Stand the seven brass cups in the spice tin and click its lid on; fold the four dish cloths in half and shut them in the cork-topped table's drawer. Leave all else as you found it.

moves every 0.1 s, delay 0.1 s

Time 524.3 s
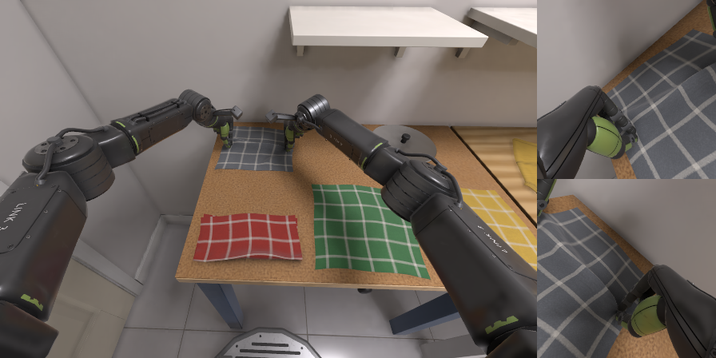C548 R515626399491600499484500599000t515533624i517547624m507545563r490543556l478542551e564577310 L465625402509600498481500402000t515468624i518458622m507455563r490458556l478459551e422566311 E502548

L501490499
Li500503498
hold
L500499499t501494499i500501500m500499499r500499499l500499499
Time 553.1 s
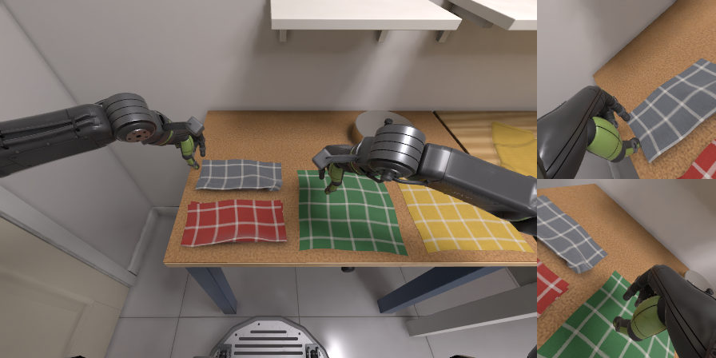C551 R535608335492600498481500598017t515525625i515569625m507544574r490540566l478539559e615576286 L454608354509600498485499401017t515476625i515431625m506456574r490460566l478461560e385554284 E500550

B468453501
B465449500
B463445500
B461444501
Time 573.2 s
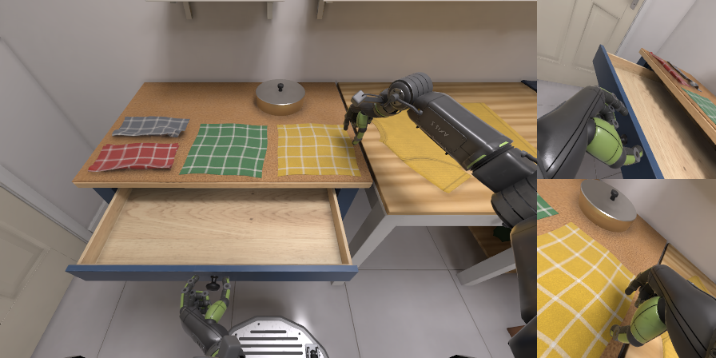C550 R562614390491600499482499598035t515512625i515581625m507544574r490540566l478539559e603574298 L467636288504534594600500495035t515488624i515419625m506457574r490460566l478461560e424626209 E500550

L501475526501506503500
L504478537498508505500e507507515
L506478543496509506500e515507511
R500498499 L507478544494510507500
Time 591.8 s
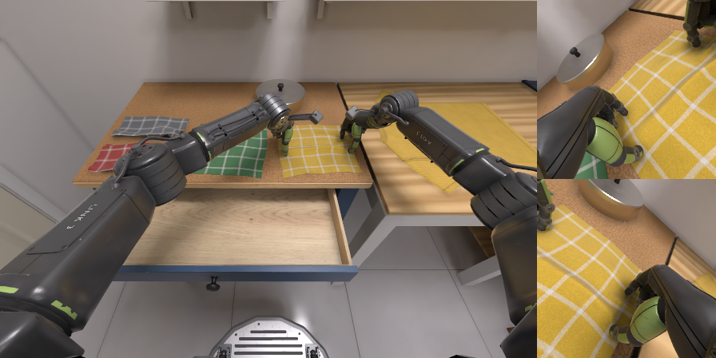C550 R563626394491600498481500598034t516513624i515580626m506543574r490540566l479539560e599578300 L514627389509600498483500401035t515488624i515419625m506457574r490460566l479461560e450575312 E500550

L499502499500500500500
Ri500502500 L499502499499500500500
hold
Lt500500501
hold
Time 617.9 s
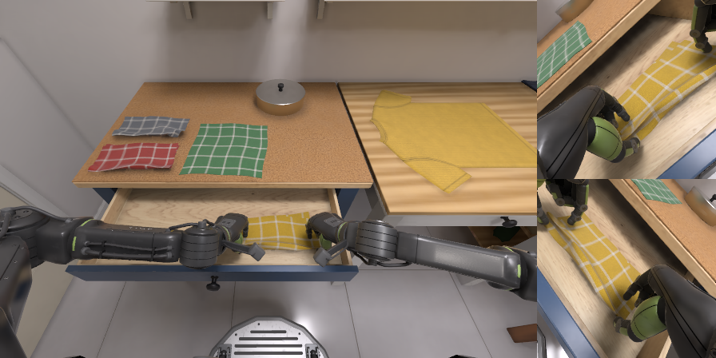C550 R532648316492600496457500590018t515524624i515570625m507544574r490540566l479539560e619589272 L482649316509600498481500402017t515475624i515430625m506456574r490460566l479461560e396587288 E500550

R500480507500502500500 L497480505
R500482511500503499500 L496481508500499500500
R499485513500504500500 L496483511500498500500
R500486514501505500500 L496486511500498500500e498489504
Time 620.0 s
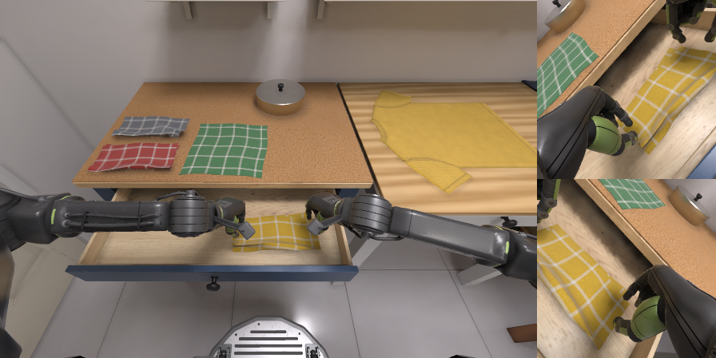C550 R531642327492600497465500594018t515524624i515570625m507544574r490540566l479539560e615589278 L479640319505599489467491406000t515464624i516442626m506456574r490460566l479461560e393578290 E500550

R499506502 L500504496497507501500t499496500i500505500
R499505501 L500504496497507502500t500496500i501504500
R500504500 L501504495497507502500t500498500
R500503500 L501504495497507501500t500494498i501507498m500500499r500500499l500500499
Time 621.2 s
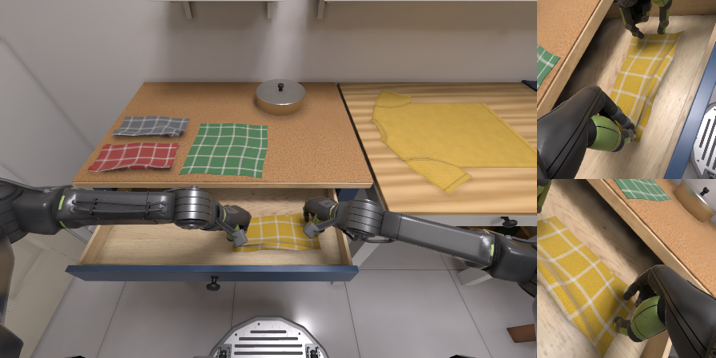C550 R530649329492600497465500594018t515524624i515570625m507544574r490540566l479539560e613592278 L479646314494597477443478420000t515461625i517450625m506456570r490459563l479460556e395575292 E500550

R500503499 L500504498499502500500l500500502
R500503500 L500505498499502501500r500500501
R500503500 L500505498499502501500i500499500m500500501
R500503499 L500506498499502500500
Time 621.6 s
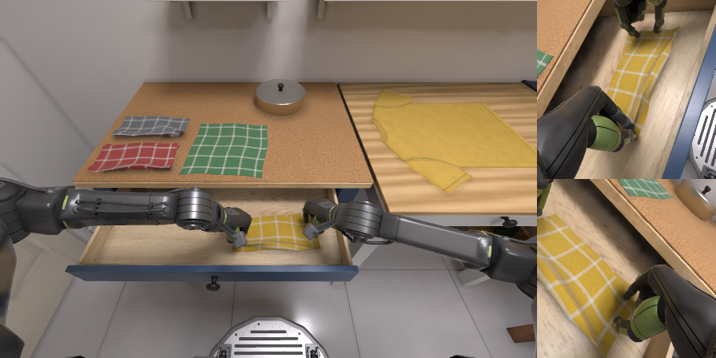C550 R530650329492600497465500594018t515524624i515570625m507544574r490540566l479539560e613592278 L479648314493597476441476423000t515461625i517450625m506456573r490459565l479461559e396576293 E500550

R500502499 L500507498t501491498i501506498m500500499
R500502499 L500507499t501486496i502511496m500500497r500500497l500500497
R500502499 L500506499t501485495i502512495l501500497
R499502499 L500506500t502485495i502512495m500500497
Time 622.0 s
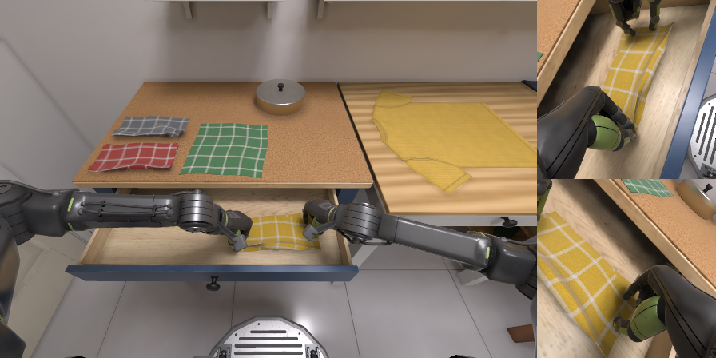C550 R530652329492600497465500594018t515524624i515570625m507544574r490540566l479539560e613593277 L479652313492597475440476424000t514460625i518451625m506456571r490459563l479461557e396578292 E500550

Lt502485495m500500497r500500497l501499498
R500500499 Li502513495m500500497l500500498
Lm500500497r499500497l500500498
Lm500500497r499500497l500500498
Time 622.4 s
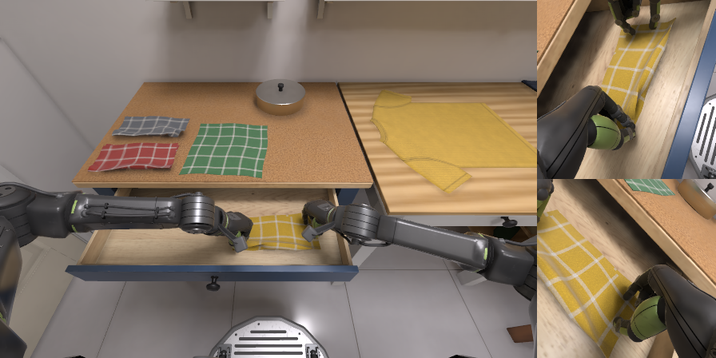C550 R530653328492600497465500594018t515524624i515570625m507544574r490540566l479539560e613593277 L480653313492597475440476424000t514458624i520449626m506456568r491460560l479460555e396578292 E500550

Lm500500497l500499498
Lm500500497r500499498l500499498
R500500500 L500500501m500499498
L500500503m500499498r500499499l500499499
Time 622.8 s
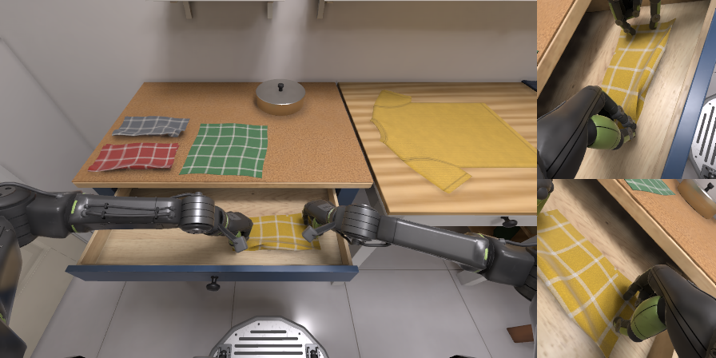C550 R530653328492600497465500594018t515524624i515570625m507544574r490540566l479539560e613593277 L480653313492597475440476424000t514458625i521451625m506456564r490459558l478459552e396578292 E500550

L500500503r500499499l500499499
hold
Lr500499499
Lr500498499
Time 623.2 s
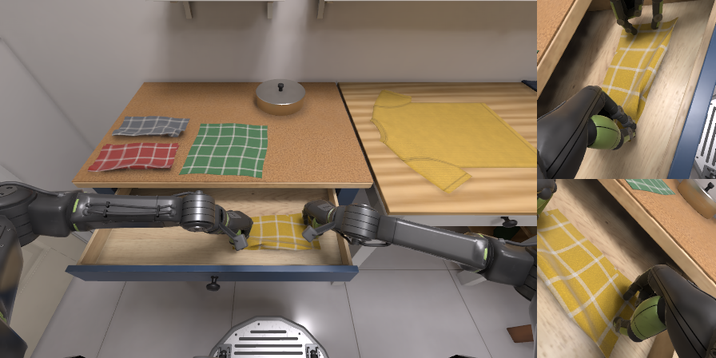C550 R530653329492600497465500594018t515524624i515570625m507544574r490540566l479539560e613593277 L479653315492597475440476424000t514458625i521451625m506455563r490458556l478458551e397578292 E500550

hold
R500500499
L500500499
R500500499
Rt500501500
Rt501505499i501495499r500500499l500500499
Rt501509498i501491498m500500497r500500497l500500497
Rt501510498i501490498l501500497
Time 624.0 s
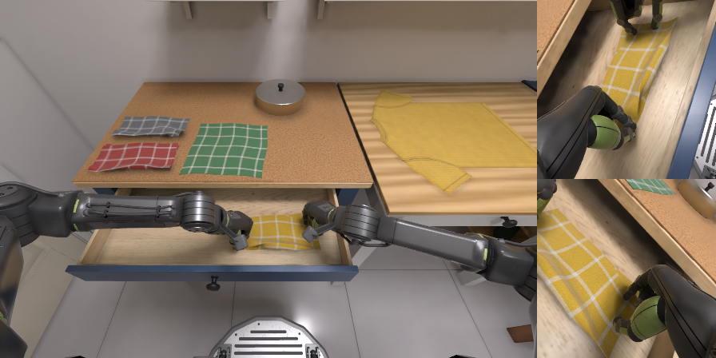C550 R530653329492600497465500594016t515525624i515569625m507544574r490540566l479539559e613593277 L480654315492597475440476424000t514458625i521451625m506455563r490457556l478458551e397578292 E500550

Rt500506499i500495499m500500497r500500497
Rt500502500i500499500m500500497r500500497l501501498
Rt500498501i500503501m500500497l500500498
Rt500497501m500500497r500500497l500500498 L499500499
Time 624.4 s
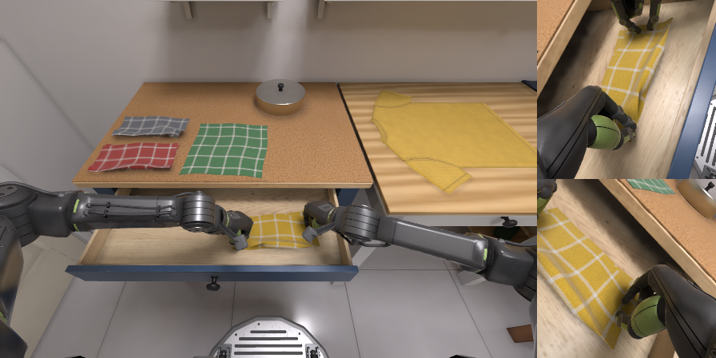C550 R530653329492600497465500594004t516534623i516561623m507544569r490540562l479540556e613593277 L480654315492597475440476424000t514458625i521451625m506455563r490457556l478458551e397578292 E500550

Ri499503501m500500499r499501499l500501499
Rm500500501l500501500
Rt499498501m500500502r500501502l500500502 L500500499
Rm499500503
Ri500501501r500500502l500499502
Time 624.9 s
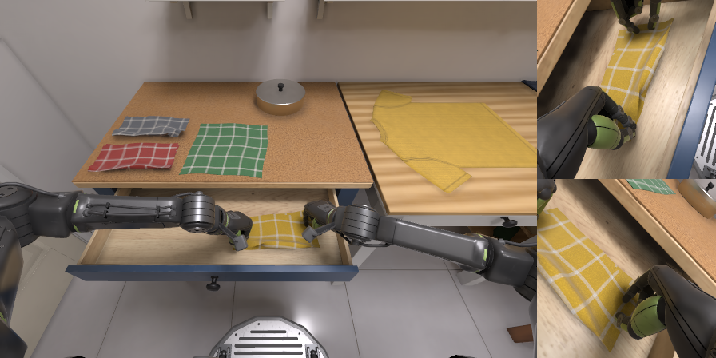C550 R530653329492600497465500594008t515531624i515564625m506543570r490541562l479540556e613593277 L479654315492597475440476424000t514459625i521451625m506455563r490457556l478458551e397579292 E500550

Rm500500502r500500502
R500500499m500500502l500500501
R500501499 L500501500
Ri499500500r500500501l501500501
Rt500499500m500500501
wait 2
R499501501 L499500497
R498501502 L499500496
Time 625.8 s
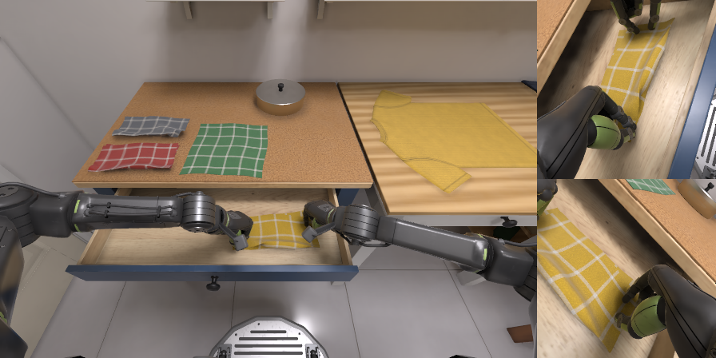C550 R530653329492600497465500594008t515531624i515564625m506543572r490541564l479539558e613594277 L480654315493597475440476424000t514459625i521451625m506455563r490457556l478458551e397579292 E500550

R498501502 L500500495
R498501503i500501500 L500500495
R498501503 L500500495
R498501503 L500500496
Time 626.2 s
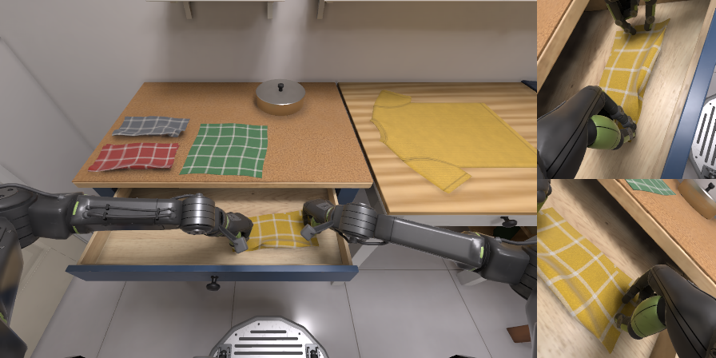C550 R529653330492600497465500594008t515530624i515563625m506543572r490541564l479539558e612594279 L480654313493597475440476424000t514459625i521451625m506455563r490457556l478458551e396579292 E500550

R498501502 L500500496
R498501502 L499500496
hold
hold
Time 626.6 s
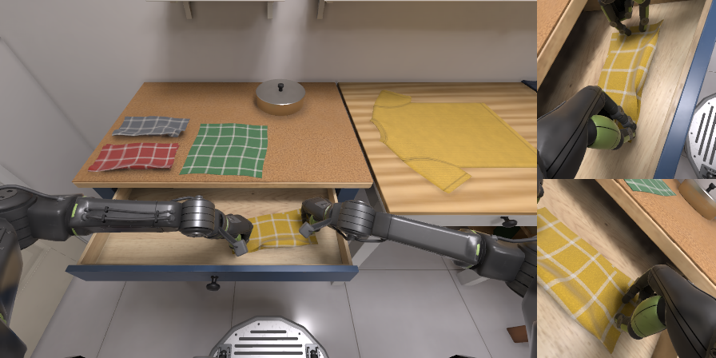C550 R528653331492600497465500593008t515530624i515563625m506543572r490541564l479539558e611594279 L479654312492597475440476424000t514459625i521451625m506455563r490457556l478458551e396579292 E500550

R500501500
hold
R500500500 L500500499
R500496499 L500496499
R500492499 L500492499
R500488500 L500487500e500491503
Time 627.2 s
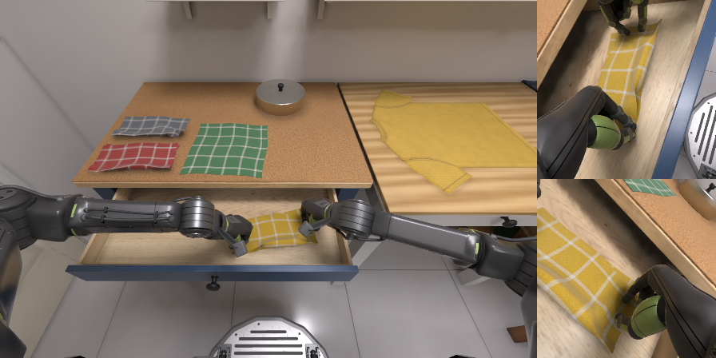C550 R529653331492600497465500593009t515530624i515563625m506543572r490541564l479539558e611594279 L479654311492597475440476424000t514459625i521451625m506455563r490457556l478458551e396579292 E500550

R500486499t500494500i500505500m500500502r500500502l500500502 L500485500
R500486499 L500487499
R500489500 L500490499
L500494500
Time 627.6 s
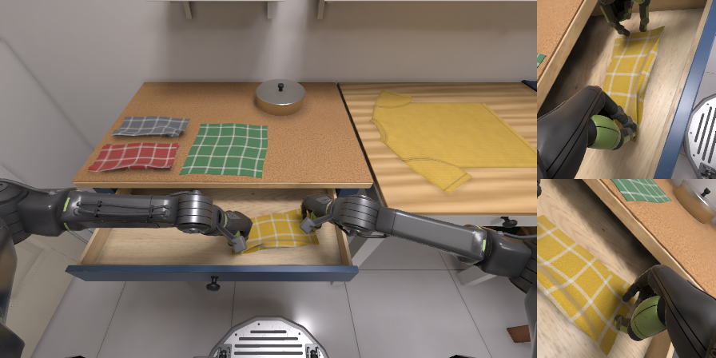C550 R529648331492600497465500594014t515526624i515567625m506543574r490541566l479539559e612592280 L480649312492597475440476424000t514459625i521451625m506455563r490457556l478458551e395576292 E500550

R499498499 Lt501498499i496498500m500501503r500501502l501501502
Lm500501506r500502505l501502504
Lm500501508r500503507l501502506
R500499499 Lt501496499m500500507r500502506l500501505
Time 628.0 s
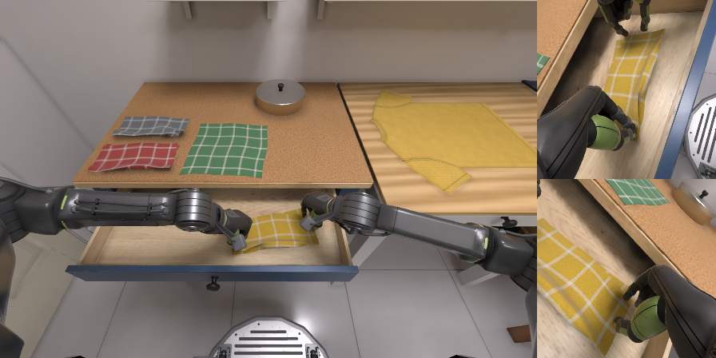C550 R529647331492600497465500594017t515524624i515569625m506543574r490541566l479539560e612591280 L480647312492597475440476424000t514461625i518450625m506456565r490458558l479459553e395575292 E500550

Lm500500505r500501505l500501504
Lm500500503
Lt501496499i500498500
Lm500500501r500500501l500500501
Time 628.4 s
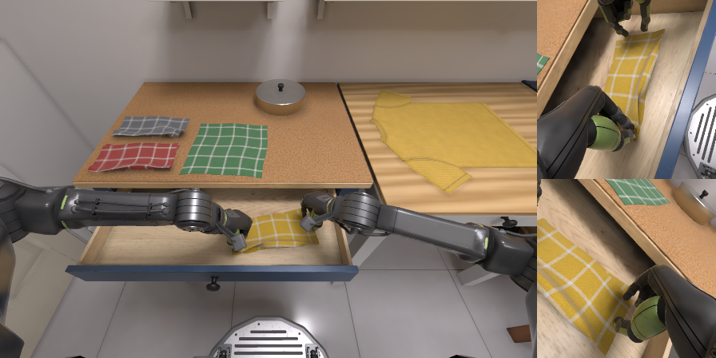C550 R529647331492600497465500594017t515524624i515569625m506543574r490541566l479539560e612591280 L480647312492597475440476424000t513461625i517450625m506457573r490460565l479461559e395575292 E500550

hold
Lt501497499
hold
hold
Lt501496499
hold
hold
hold
hold
hold
hold
hold
Lt501497499
hold
hold
Lt501496499i500498500
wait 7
Lt501497499
hold
Li500498500
Lt501496499
hold
Ll501500499
hold
hold
Li500498500
Lt501497499
hold
hold
Lt501496499m500500499r500500499
hold
R500498499i499501500 L499498499
R499495499t500505499i500496499m500500499r500500499l500500499 L498494500501499500500t501500499i500495501
R499490500t500501500i500499500m499500500r500499500l500499500 L497489502502497499500t501509500i499485502m500500501r500500501l500500501
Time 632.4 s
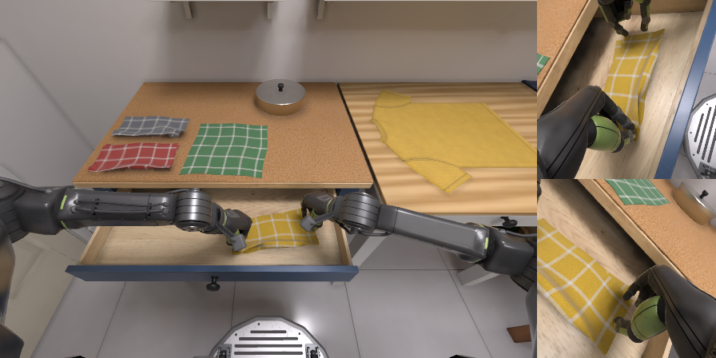C550 R528646331492600497465500594016t515525624i515568625m506543574r490541566l479539560e612591280 L479647312493597476440476423000t514461624i518450625m506456573r490460565l479461558e395575292 E500550

R499482500500501500500t501506499i501494499m500500499r500500499l500500499 L496481504502495498500t501515500i498480501
R498475500t501513497i501488497m500500497r500500497l500500497 L494473506503493498500i498481500
R496470500500502500500t500498501i499502501m500500501r499500500l501500500 L491468509504491498500i498490498m500500501
R495466502m500500501r500500501l500500501 L488466512504490498500i499496499
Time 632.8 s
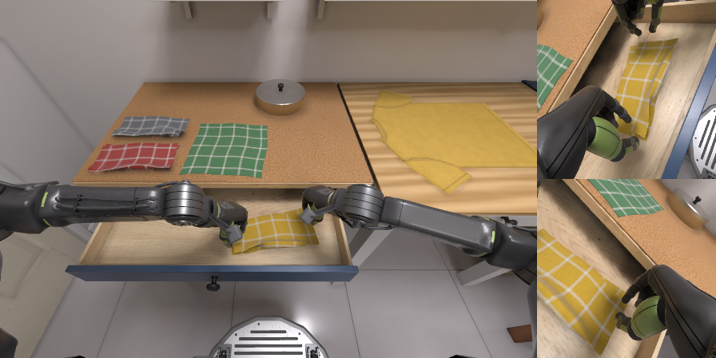C550 R528637332492600497466500594003t516534622i516560623m506543572r490540564l479539558e612588283 L477636315497598480448481417017t514475624i516431626m506456574r490460566l479461559e391571290 E500550

R492466506500502500500 L486468517503490498500
R488468510500503500500 L484471522503491498500e490482493
R483470515500503500500t500499500i500501500 L480474529503492498500t500499500
R478471520500503500500 L477475533504492499500
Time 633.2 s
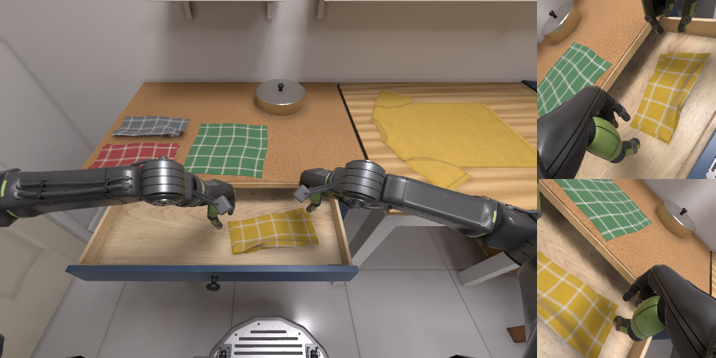C550 R523623336491600497470500595016t515525624i515568626m506543574r490541566l478539559e607584290 L470624325503599484459487410018t515476624i515430626m506456574r490460566l479461559e386564286 E500550

R475472524500504499500 L476475535504492499500
R474474526500504499500 L476475536503492499500
R475478528500504500500 L477478537503493499500
R477483530500504500500 L479482538503493499500
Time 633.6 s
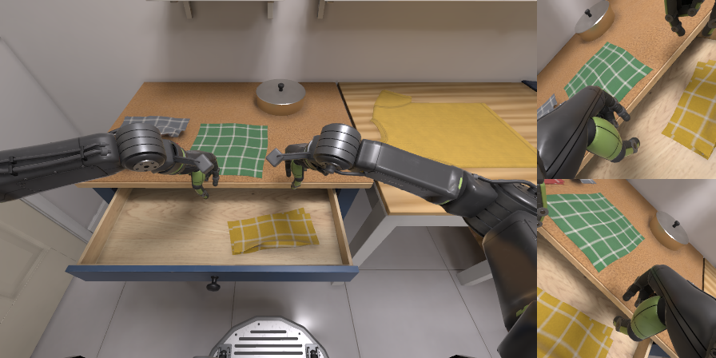C550 R512613347492600497475501597016t515525624i515568626m506543574r490541566l478539559e594581302 L460614341506599490470492405017t515475624i515430626m506456574r490460566l479461559e384560283 E500550

R480489530 L482488537503494499500e503495504
R482494530501502500500 L485493536502496499500e504495506
R485499530 L487498535502497500500
R487501530500501500500 L488500535502497500500
